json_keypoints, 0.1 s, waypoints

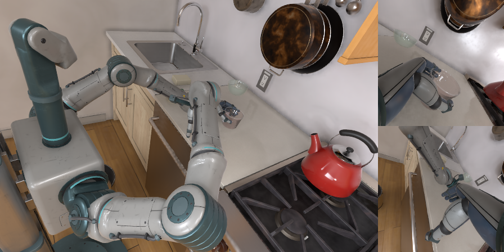R 470 -76 1041, 0 1 -100, 74 67 0, 93, tips 15 -10 122, 21 103 119, 4 105 123, -13 105 119, -28 101 98. L 763 -56 974, 35 -90 -27, -94 -34 -9, 75, tips 13 -3 122, 21 -97 121, 4 -90 123, -12 -89 120, -27 -90 104. Camera -7 -510 1539, 58 53 -62, 77 -61 19
{"right": {"points": [470.8, -77.2, 1161.2, 428.3, -114.0, 1041.1, 512.5, -38.5, 1041.4], "thumb": [14.8, -9.7, 122.0], "index": [21.3, 103.4, 119.1], "middle": [3.9, 105.1, 122.9], "ring": [-12.6, 105.4, 119.5], "little": [-28.4, 101.5, 98.4]}, "left": {"points": [721.2, 51.0, 1006.5, 718.8, -72.6, 969.2, 808.0, -40.3, 978.2], "thumb": [13.5, -3.3, 122.4], "index": [20.8, -97.4, 120.8], "middle": [3.6, -89.9, 122.7], "ring": [-12.1, -89.5, 119.5], "little": [-27.4, -90.0, 103.9]}}

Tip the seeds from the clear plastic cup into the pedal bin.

{"right": {"points": [470.0, -76.4, 1162.0, 428.1, -114.1, 1042.0, 512.2, -38.6, 1042.1]}, "left": {"points": [723.5, 49.6, 1000.7, 728.1, -71.4, 963.8, 804.0, -43.7, 971.6], "thumb": [16.6, -37.5, 117.3], "index": [20.2, -82.4, 123.5], "middle": [4.0, -81.0, 121.9], "ring": [-12.1, -89.0, 119.5], "little": [-27.5, -90.0, 104.3]}}
